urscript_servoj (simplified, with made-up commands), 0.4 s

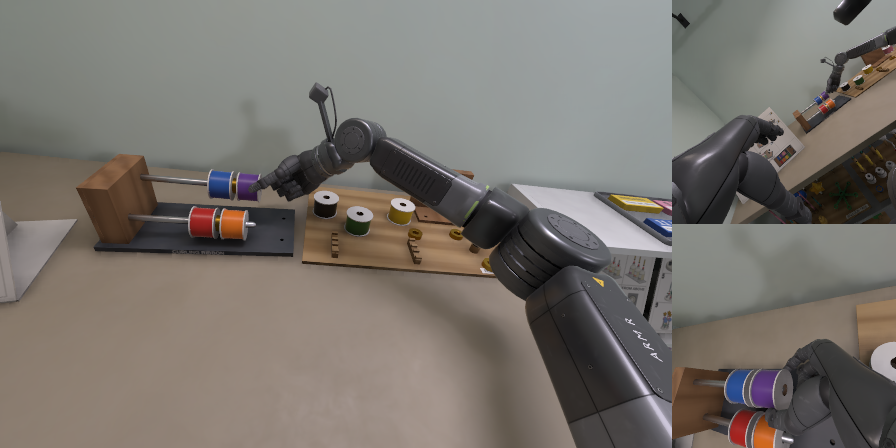R joints 110 38 -81 69 103 -52 80, 735 -122 884, 3 90 -44, 82 -27 -50, 33, tips 15 14 125, 15 78 125, 6 45 63, -10 42 56, -22 41 51. L joints 149 108 -37 128 136 -97 22, 200 330 1066, 45 -21 -87, -79 37 -50, 96, tips 15 12 123, 21 -106 124, 4 -106 125, -13 -107 122, -28 -104 102. Torso joints 97. Base. Head -24 20. Camera 241 -37 1171, 71 -39 -59, -39 -91 13
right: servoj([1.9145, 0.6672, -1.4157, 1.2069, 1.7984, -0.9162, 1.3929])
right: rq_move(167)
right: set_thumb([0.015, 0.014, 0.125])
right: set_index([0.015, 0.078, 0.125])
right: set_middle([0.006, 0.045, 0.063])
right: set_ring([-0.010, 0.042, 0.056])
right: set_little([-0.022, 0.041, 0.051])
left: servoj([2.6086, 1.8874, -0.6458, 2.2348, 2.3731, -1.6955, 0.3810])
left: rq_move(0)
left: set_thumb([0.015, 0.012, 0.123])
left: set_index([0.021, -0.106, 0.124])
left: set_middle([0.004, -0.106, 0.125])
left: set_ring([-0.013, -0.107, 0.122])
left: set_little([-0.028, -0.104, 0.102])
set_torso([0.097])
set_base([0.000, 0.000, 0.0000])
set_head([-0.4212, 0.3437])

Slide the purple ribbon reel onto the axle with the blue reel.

right: servoj([1.9296, 0.6231, -1.4406, 1.1795, 1.7962, -0.8977, 1.4133])
right: rq_move(208)
right: set_thumb([0.016, 0.026, 0.123])
right: set_index([0.016, 0.067, 0.124])
right: set_ring([-0.010, 0.042, 0.057])
right: set_little([-0.021, 0.041, 0.052])
left: servoj([2.6090, 1.8884, -0.6467, 2.2355, 2.3736, -1.6948, 0.3806])
set_base([0.000, 0.000, 0.0004])
